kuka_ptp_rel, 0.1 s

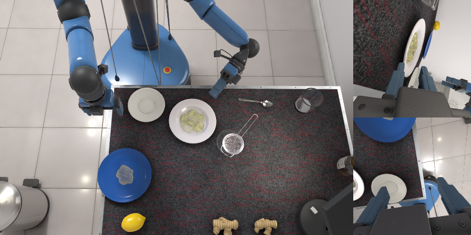R joints -19 41 74 0 -114 19, 620 -34 194, 0 0 -100, 0 -100 0, 94. L joints 47 4 78 71 -85 -7, 490 351 54, 72 -61 -33, 25 -21 94, 30. Torso joints 673. Camera 954 201 1076, -33 0 -94, 0 100 0

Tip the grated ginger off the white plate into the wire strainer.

L: PTP_REL {A1 -0.51, A2 0.09, A3 -0.54, A4 -0.22, A5 0.68, A6 -0.27}
